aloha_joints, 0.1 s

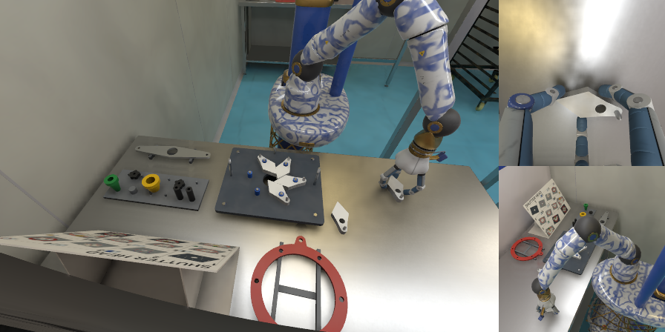R joints -45 37 2 106 -2 37 62, 370 332 16, 0 0 -100, 97 -23 0, 59, tips 0 -37 147, 32 18 147, -33 19 147. Torso joints 559. Base. Camera 920 -62 620, -67 -12 -73, -17 99 -1
[-0.793, 0.648, 0.032, 1.856, -0.028, 0.639, 1.074, 0.41, 0.000, -0.037, 0.147, 0.032, 0.018, 0.147, -0.033, 0.019, 0.147, 0.559, 0.000, 0.000, 0.000]

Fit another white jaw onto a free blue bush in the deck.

[-0.793, 0.648, 0.033, 1.856, -0.028, 0.639, 1.074, 0.35, 0.000, -0.032, 0.147, 0.027, 0.016, 0.147, -0.029, 0.016, 0.147, 0.559, 0.000, 0.000, 0.000]
